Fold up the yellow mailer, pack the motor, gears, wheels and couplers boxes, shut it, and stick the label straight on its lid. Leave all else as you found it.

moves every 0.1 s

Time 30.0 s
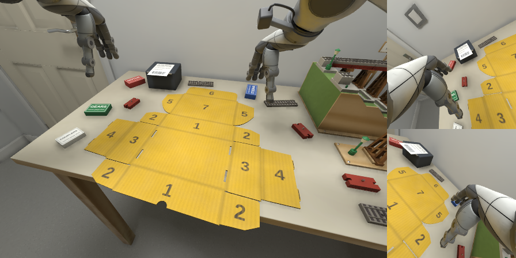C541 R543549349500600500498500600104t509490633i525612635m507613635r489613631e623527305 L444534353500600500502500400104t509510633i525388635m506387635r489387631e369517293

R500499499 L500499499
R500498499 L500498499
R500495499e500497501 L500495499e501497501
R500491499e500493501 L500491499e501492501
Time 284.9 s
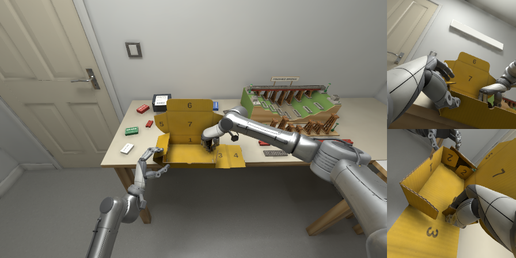C541 R521652387507600504402506516000t517541634i524555634m506556633r488554631e599590318 L468637360575511565542568440059t512489634i525414635m507414635r489413631e431649227

Rt502520492 L502500503503499502500
Rt502520493 L502499503503500502500t500501500i500502500m500502500r500502500
Rt502520493 L502499503504500502500t500494500i500503500m500501500r500505500
Rt502520493 L502500503504500502500t501491500i500504500m500501500r500505500
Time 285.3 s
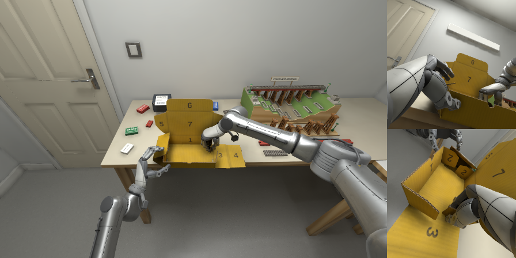C541 R521652387507600504402506516000t517541634i524555634m506556633r488554631e599590318 L468637361574510566540572443062t512492634i525413635m506414635r489413631e436650229

Rt502520492 L502500503504499502500t501490500m500501500
Rt502520492 L502500503504499501500t501491500i500503500m500502500r500503500e505500505
Rt502520492 Lt501491500i500503500m500503500r500503500
Rt502520492 Lt500492500i500503500m500503500r500503500
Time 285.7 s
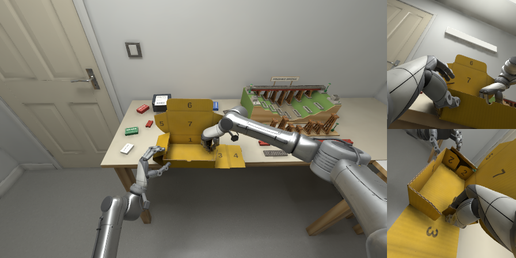C541 R521652387507600504402506516000t517541634i524555634m506556633r488554631e598590318 L469637362573509567539576448053t513486634i525417635m506416635r489418631e438650230

Rt502520492 Lt500492499i500503499m500503499r500504500
Rt502520492 Lt501492499i500503500m500503500r500504500
Rt502520492 Lt501492499i500503500m500503500r500504500
Rt502520493 Lt500492499m500503500
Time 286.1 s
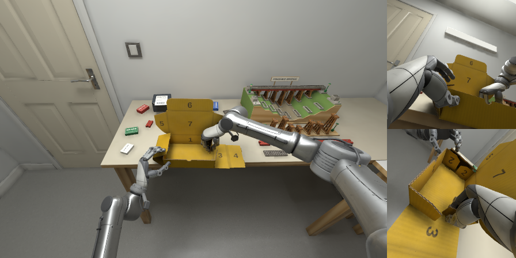C541 R521652387507600504402506516000t517541634i524555634m506556633r488554631e598590318 L469637362574508567539576448046t513483634i525421635m506419635r489422632e438650230

Rt502520493 Lt500492500i500503500m500503500r500503500
Rt502520493 Lt501492500r500503500
Rt502520492 L500499501500501501500t500493500
Rt502520492 L498499503499502501500t500497499i500497500m500498500r500498500
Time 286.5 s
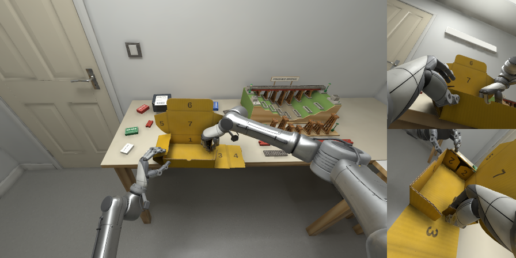C541 R521652387507600504402506516000t517541634i524555634m506556633r488554631e598590318 L469637362574509567538576447041t514480634i525424635m506422635r489424632e437650230

Rt502520492 L496499504498503501500t500499499i500496500m500497500r500495500e475499507
Rt502520492 L495499505497504501500t499504500i500491500m500493500r500490500e471498507
Rt502520492 L495500505497504502500t500500501i500497500m500497500r500495500
Rt502520492 L495501504497503502500t500503500i500495500m500495500r500494499
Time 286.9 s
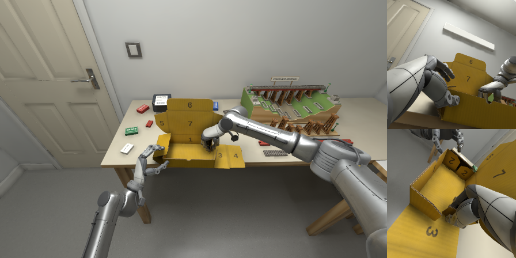C541 R521652387507600504402506516000t517541634i524555634m506556633r488554631e599590318 L467637363577513562534574442051t513484634i525417635m506417635r489417632e427649233

Rt502520492 L496500504497504501500t500501500i500498500m500498500r500498500
Rt502520492 L495500505497504501500t499504499i500494500m500495500r500494500
Rt502520492 L496501505497503500500t500500499i500498500m500499500r500498500
Rt502520492 L496502504497501498500t500502500i500496500m500496500r500496500
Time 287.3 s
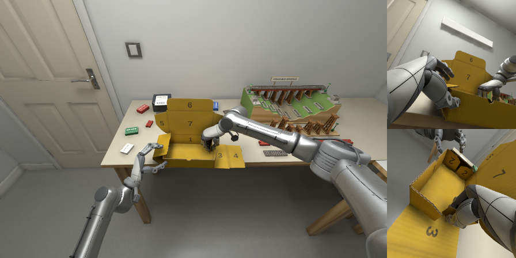C541 R521652387507600504402506516000t517541634i524555634m506555633r488554631e599590318 L466637365581516557530572437059t512488634i525413635m506413635r489412632e418647236

Rt502520493 L497501504497499496500
Rt502520493 L498501504497499496500t499504500i500494500m500494500r500494500
Rt502520493 L498502504496499496500t500501500i500498500m500498500r500498500
Rt502520492 L498502504496499495500t499503500i500495500m500495500r500495500
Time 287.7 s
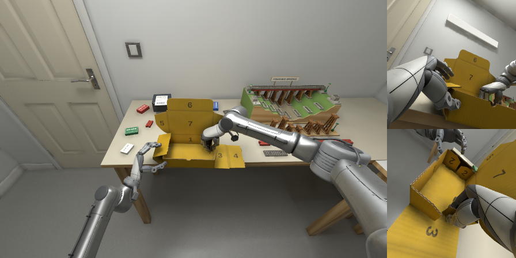C541 R521652387507600504402506516000t517541634i524555634m506555633r488554631e598590318 L464638366581514557535566434068t512492634i525408635m506408635r489408632e416647237

Rt502520492 L498502504497499495500t500501500i500498500m500498500r500498500
Rt502520492 L498502504497499495500t499504500i500495500m500494500r500495500
Rt502520492 L498502504496499495500t500501500i500498500m500498500r500498500
Rt502520492 L498502504496499495500t499503500i500495500m500495500r500495500
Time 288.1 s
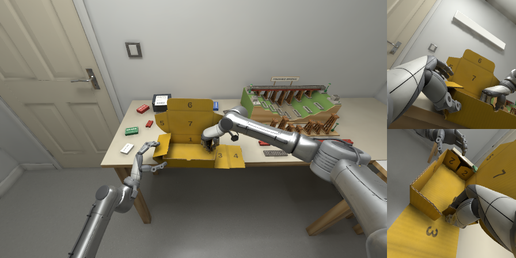C541 R521652387507600504402506516000t517541634i524555634m506555633r488554631e598590318 L463639367581511557541559430077t511497633i525404635m507404635r489404632e415647237

Rt502520492 L497503503496498492500t500500501i500498500m500498500r500498500
Rt502520492 L495505502496496488500t500503500i500495500m500495500r500495500
Rt502520493 L496506502496497487500t500500501i500498500m500498500r500498500
Rt502520493 L499505502496499491500t500502500i500495500m500495500r500495500
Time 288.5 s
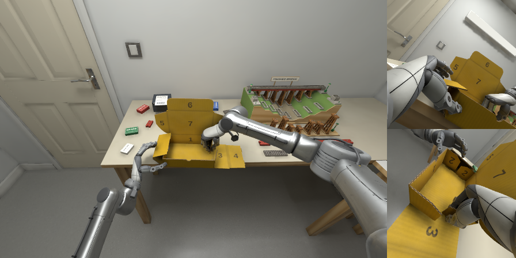C541 R521652387507600504402506516000t517541634i524555634m506555633r488554631e599590318 L461640368581502559551547428086t510502633i525400635m507400635r489399632e420648236

Rt502520492 L501504502497500496500t500502500i500495500m500495500r500495500
Rt502520492 L501502502498500498500t500501500i500496500m500496500
Rt502520492
Rt502520492 Lt500498501
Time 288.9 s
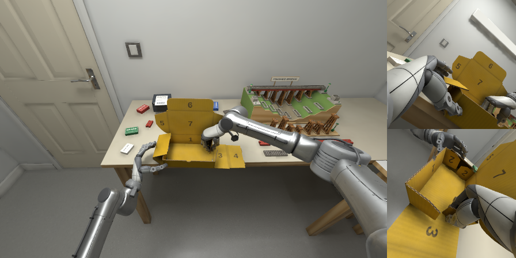C541 R521652387507600504402506516000t517541634i524555634m506555633r488554631e599590318 L461641369581501559553542426094t509506633i525395635m507395635r489395632e419648236

Rt502520493
Rt502520493 Lt501496501
Rt502520492 Lt501495501
Rt502520492 Le509502500
Rt502520492 Lt501494501e517504498
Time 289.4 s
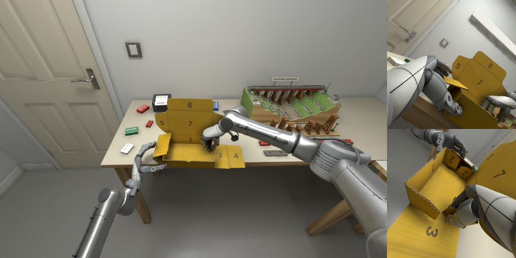C541 R521652387507600504402506516000t517541634i524555634m506555633r488554631e599590318 L461641369581501559553542426094t509506633i525395635m507395635r489394632e419648236

Rt502520492 Le523504498
Rt502520493 Lt501493501e522503498
Rt502520492
Rt502520492
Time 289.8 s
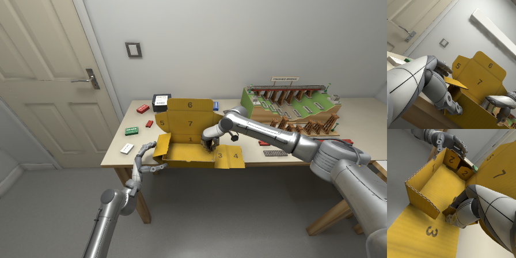C541 R521652387507600504402506516000t517541634i524555634m506555633r488554631e598590318 L461641369581501559553542426092t510504634i525395635m507395635r489394632e426649235

Rt502520492 Lt501494501
Rt502520493 Lt501494501
Rt502520493
Rt502520493 Lt501496501i500501500r500501500
Rt502520492 L501499502500500499500m500501500
Rt502520492 L501499503500501498500t500498500i499500500r500502500
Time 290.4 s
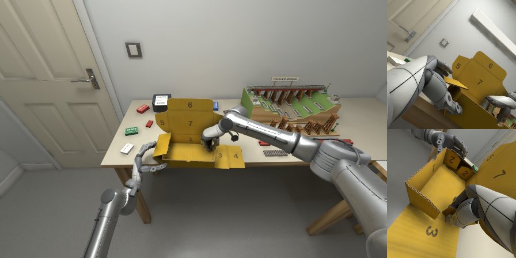C541 R521652387507600504402506516000t517541634i524555634m506555633r488554631e599590318 L461641369581500558553542426092t510504634i525396636m507396635r489395632e426649235

Rt502520492 L501498503500501498500t500493501i500502500m500502500r500505500
Rt502520492 L501498503t500490501i500503500m500502500r500505500
Rt502520492 L502498503501501499500t500490502
R504512498t502520492 L503498502501502500500t500490501
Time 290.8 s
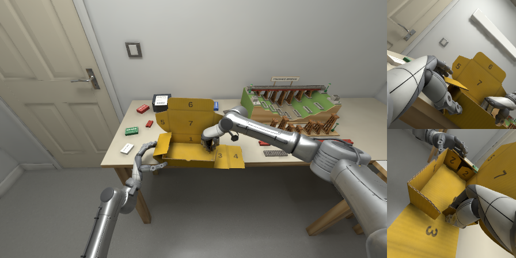C541 R521652387507600504402506516000t517541634i524555634m506555633r488553631e599590318 L461641370582499557552542425088t510502634i525399635m507398635r489399632e427649236

Rt502520492 L504497501502502502500t500492501r500501500
Rt502520492 L504497500503503503500t500492500i500502500m500502500
Rt502520492 L504497500504503503500t500492501
Rt502520492 L503497500504503503500t500492500i500503500m500503500e497500506
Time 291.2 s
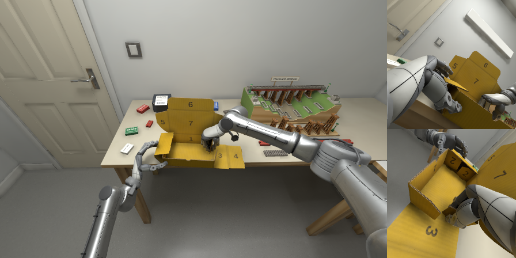C541 R521652387507600504402506517000t517541634i524556634m506555633r488553631e599590318 L462640369585500553547547425084t510500634i525400635m507399635r489400632e428649238

Rt502520492 L503497500503503504500t500492500i500503500m500503500
Rt502520492 L504497500503504504500t500492500
Rt502520492 L504497500503504504500t500492500i500503500m500503500
Rt502520492 L503497500503503504500t500491500i500503500m500503500e492498507
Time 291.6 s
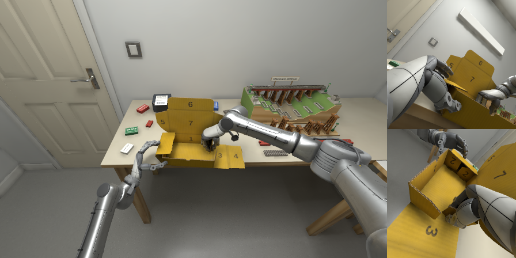C541 R521652387507600504402506517000t517541634i524556634m506555633r488553631e599589317 L464639369587503549540553425078t511496634i525403635m507402635r489400632e424648240

Rt502520492 L503498500503504504500t500491500i500503500m500503500e487497508
Rt502520492 L503498500502504504500t500491500i500503500m500503500
Rt502520492 L503498501502504504500t500491500i500503500m500503500
Rt502520493 L503498501502504504500t500491500i500503500m500503500
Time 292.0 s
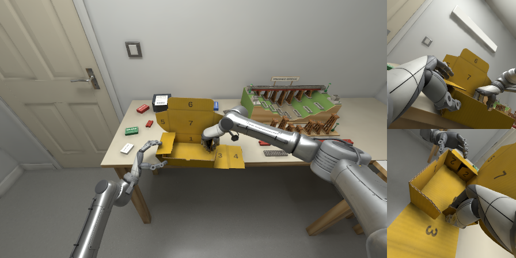C541 R521652387507600504402506517000t517541634i524556634m506555633r488553631e599589317 L465639369590507543531558425070t511493634i525408635m506406635r489399631e420647242

Rt502520492 L503498500502504504500t500491500i500503500m500503500
Rt502520492 L504498500502504505500t500491500i500503500m500503500
Rt502520492 L504498500502504505500t500491500i500503500m500503500
Rt502520492 L503498500502504504500t500491500i500503500m500503500e488496508
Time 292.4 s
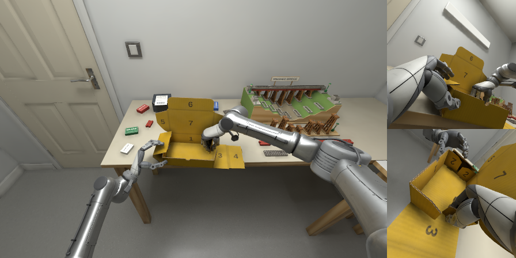C541 R521652387507600504402506517000t517541634i524556634m506555633r488553631e599589317 L466638368592512538523562425062t512489634i525411635m506410635r489400632e416646245

Rt502520492 L503498501502504504500t500492500i500503500
Rt502520492 L503498501502504505500t500492500m500502500
Rt502520492 L503498500502504505500t500492500i500502500m500502500
Rt502520492 L503498500501504504500t500492500i500502500m500502500
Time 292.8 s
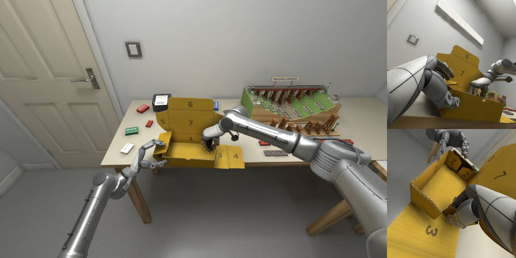C541 R521652387507600504402506517000t517541634i524556634m506555633r488553630e599589317 L467638368593518533514565425057t512486634i525414635m506412635r489400632e411644248

Rt502520492 Lt500499500i500498500m500500501r500512500
Rt502520492 Li500498500m500499500
Rt502520492 Lm500499500
Rt502520492
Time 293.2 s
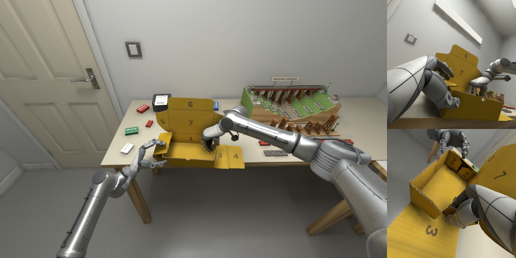C541 R521652387507600504402506517000t517541634i524556634m506555633r488553630e599589317 L467638368593519531512565425060t512488634i525412635m506412635r489410632e410644249

Rt502520492 Lr500502500
Rt502520492 Lt500499500
Rt502520492 L501500501500500499500t500498500i500501500
Rt502520492 L499500502500499497500t500499500i500499500r500500499
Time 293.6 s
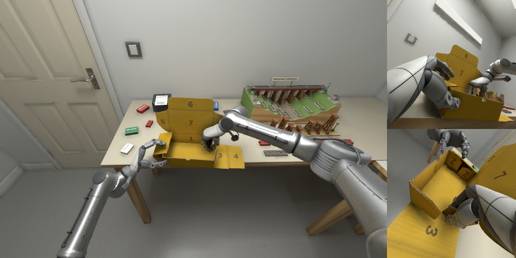C541 R521652387507600504402506517000t517541634i524556634m506555633r488553630e599589317 L467638368593518531512565425060t512489634i525413635m506412635r489411632e410644249

R503513498t502520492 L498501502499498496500t500501500i500497500m500497500r500497500
R503514498t502520492 L498501502499498495500t500502500i500494500m500495500r500495500
R504515497t502520493 L498501503499498495500t500501500i500496500m500496500r500496500
Rt502520493 L498502504499498495500t499503500i500494500m500495500r500495500
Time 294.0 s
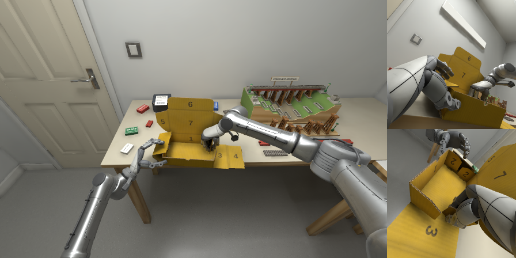C541 R521652387507600504402506517000t517541634i524555634m506555633r488553630e599590318 L466638369593512534519563425068t512492634i525408635m506408635r489407631e414645248

R504516498t502520493 L497502503499498495500t500501500i500497500m500497500r500497500
Rt502520492 L497501503499498495500t499504500i500495500m500495500r500495500
Rt502520493 L498501504499498496500t500502500i500498500m500497500r500497500
Rt502520493 L498501504499498496500t499504500i500495500m500494500r500494500
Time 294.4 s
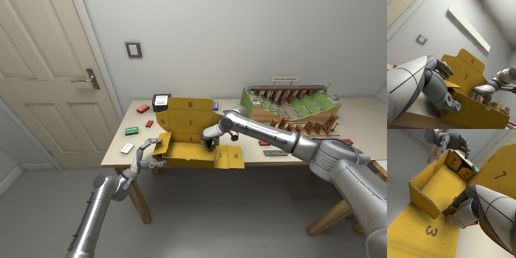C541 R521652387507600504402506517000t517541634i524555634m506555633r488553630e598590318 L464638370593505536526560424080t511499634i525403636m507403635r489402631e417646248

Rt502520493 L497501503499498495500t500501500i500497500m500497500r500497500
Rt502520492 L497501503499498495500t499504500i500494500m500494500r500494500e504501501
Rt502520492 L498502503498498495500t500501500i500497500m500497500r500497500
Rt502520492 L497503503498497494500t499504500i500494500m500494500r500494500
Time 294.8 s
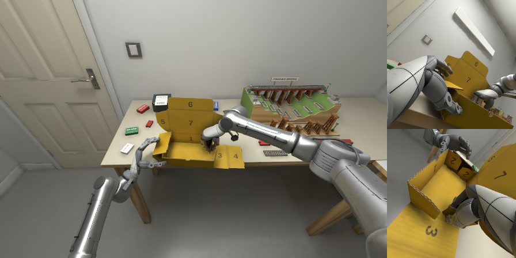C541 R521652387507600504402506517000t517541634i524555634m506555633r488553630e598590318 L463638371592499539533555423091t510505633i525397636m507397635r489396632e419647248

Rt502520493 L497504503498496494500t500501500i500497500m500497500r500497500
Rt502520493 L497504502497496494500t500503500i500494500m500494500r500495500
Rt502520493 L497504502497496494500t500499501i500498500m500497500
Rt502520493 L496504503498495494500t500502500i500495500m500495500r500495500
